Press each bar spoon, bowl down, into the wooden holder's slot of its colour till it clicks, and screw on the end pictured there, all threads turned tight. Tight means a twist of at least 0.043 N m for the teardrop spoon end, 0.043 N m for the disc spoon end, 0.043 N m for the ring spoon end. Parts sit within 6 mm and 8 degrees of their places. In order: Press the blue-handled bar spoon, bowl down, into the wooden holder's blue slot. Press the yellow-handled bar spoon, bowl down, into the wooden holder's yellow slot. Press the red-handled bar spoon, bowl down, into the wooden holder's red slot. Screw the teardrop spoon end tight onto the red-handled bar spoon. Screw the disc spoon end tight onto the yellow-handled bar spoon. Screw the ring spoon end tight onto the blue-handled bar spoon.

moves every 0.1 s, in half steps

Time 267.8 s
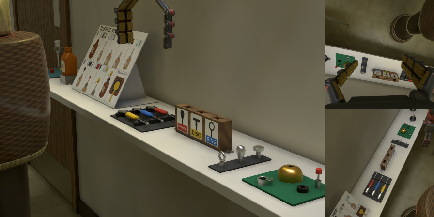C514 R490546560499600500427500568132e420404590

R496496500500500500460
R495506517500508500460
R492520544503522499460
R490532568505534498500
R490534579507538499460
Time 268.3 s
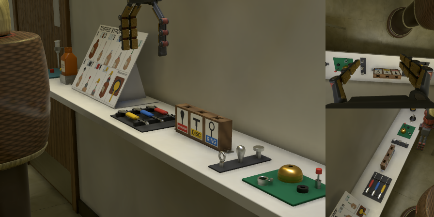C514 R489551570500600502440499580119e421404592

R489536580506538501460
R489538582506538501460
R488538584508538501460
R490538585508538501460
R489536587507540503460
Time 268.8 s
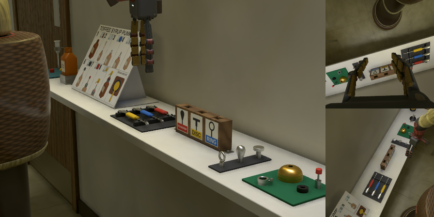C514 R487561592500600506471494596073e425407599

R488536588507540503460
R490536589509538504500
R491538592508538506500
R491538592508538508500
R492538590508538508500
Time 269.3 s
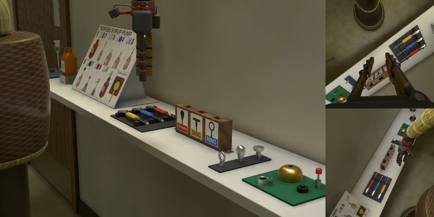C514 R485572616497599512507488599038e432412608

R492536590508538508500
R492536590505538509500
R494536591504538511500
R496536590504538511500
R497538588504538511500
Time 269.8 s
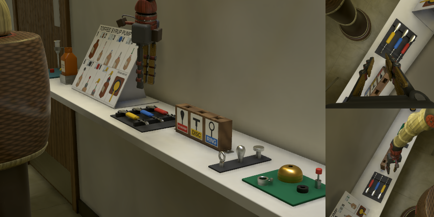C514 R484582639493599516541488591038e441419619

R498538586504538511500
R499538582503538512500
R503538580503538512500
R505540574502538512500
R508544569502538512500
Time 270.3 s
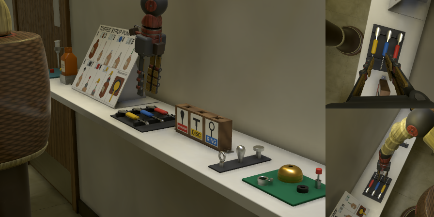C514 R485594660488598519570495571038e449430632

R509546554502538512500
R508548536501534509500
R507538518499526506500
R503526508501516503500
R501514503502508501500
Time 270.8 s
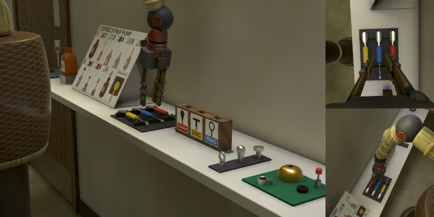C514 R487604667486597521585500553038e456440638

R496504498
hold
hold
hold
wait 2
R496494500
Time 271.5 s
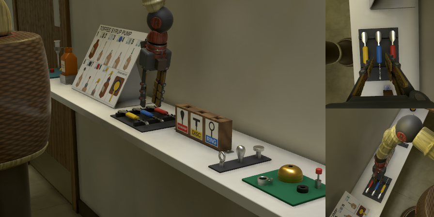C514 R487605667486597522585500553038e457441638

hold
hold
hold
R496500498
R497520497
R495540496
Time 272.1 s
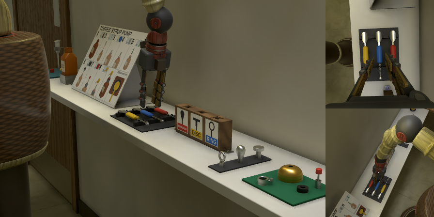C514 R487606666486597522585500553038e457442638

R495548496
R498540499
R498522499
hold
hold
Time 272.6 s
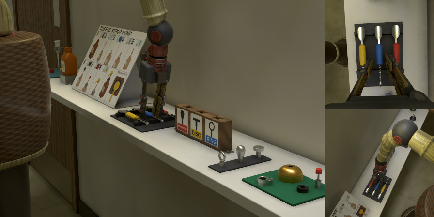C514 R487615666486597522585500553038e460450638

R496496500501500498462
hold
hold
hold
hold
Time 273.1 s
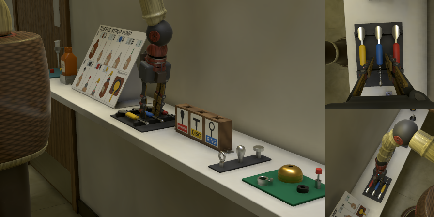C514 R487615666487597522585500553036e460449638

hold
hold
hold
hold
hold
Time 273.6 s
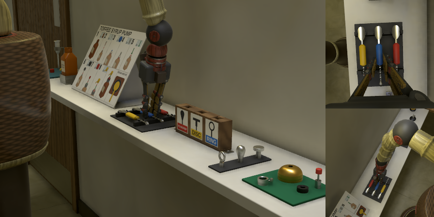C514 R487615666487597522585500553019e460449638

hold
hold
R496472498497498497500
R497446497494492493500
R504432486487486484500
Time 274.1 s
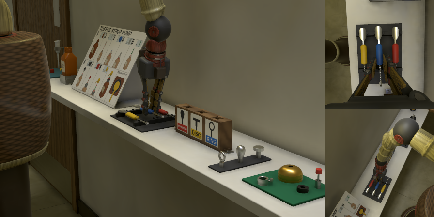C514 R487610666489597520584498555019e458444639

R507440473483482480500
R511446464479482478500
R516452457478482475500
R522452455486482472500
R523454451496482468500
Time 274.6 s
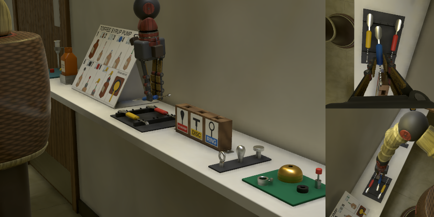C514 R491597657508600505573491568019e450429639

R523454447502482466500
R523458442503482467500
R525458441502482466500
R526460439497484466500
R527460442493484465500
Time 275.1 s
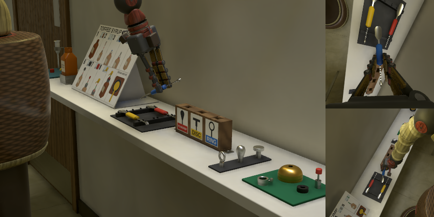C514 R498586643536593510555470578019e443421628

R526460444491486466500
R526462444493484466500
R526462444493484465500
R527464442495482467500
R529464443495480467500
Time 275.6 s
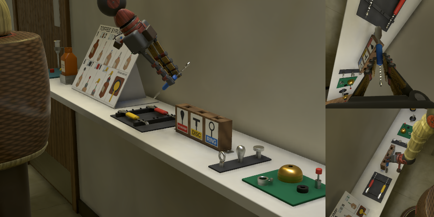C514 R505577628561578513532461587019e440420616

R530464445496478470500
R527466448496476470500
R529466447494476469500
R528470449491476470500
R530472450490478472500
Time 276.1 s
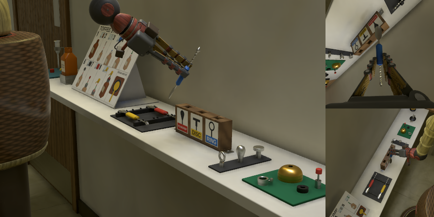C514 R513569615575561525501461592019e442424600

R531470452488478471500
R531472452488478471500
R532476455488478471500
R536480457487478470500
R539484460487478470500
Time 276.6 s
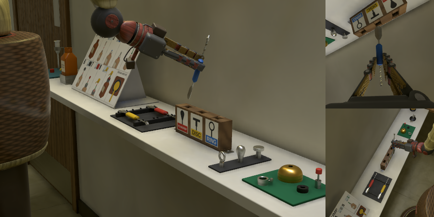C514 R523563603583543536474474593019e444431585

R540492467486478472500
R542502474486478472500
R534516486486478472500
R524526495487480475500
R511526500490484483500
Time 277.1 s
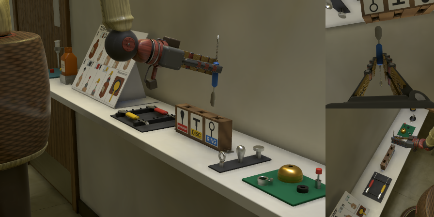C514 R533566597583528548451494587019e450445575

R502518501494490489500
hold
R496500500
hold
hold
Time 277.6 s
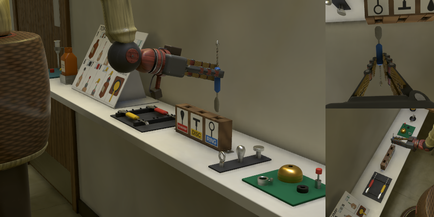C514 R534569597582525551447499585019e452450573

R502512505499500502500
R504530511
R502544510
R499548502
R496546498
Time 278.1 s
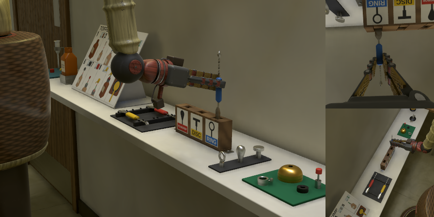C514 R535578599582526552447499585019e456458573

R494542498
R496542500
R496546500
R497546501
R498542499
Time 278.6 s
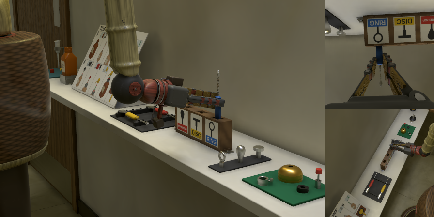C514 R535591599582526552447499585019e459470571

R498536499499500502500
R496532498
R496530500
R497530501
R497524501
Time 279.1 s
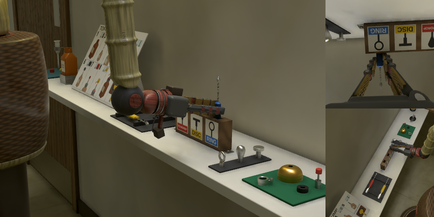C514 R535595599582524552446499584020e461476570

R497520501
Re520504493
Re519504495
hold
hold
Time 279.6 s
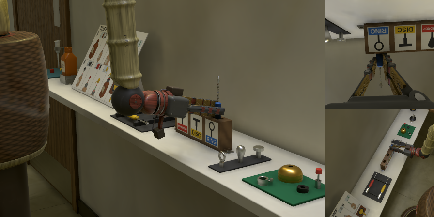C514 R535595599582524552446499584019e462476569

R497506501
R497492501
R497490501
R496488500
hold
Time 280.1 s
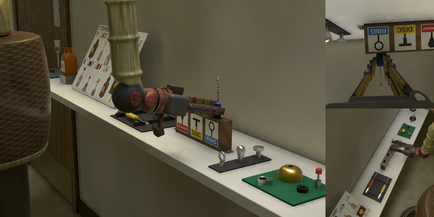C514 R535595599582526552447499585019e462473570

hold
R496488498500500500519
hold
hold
R496494500
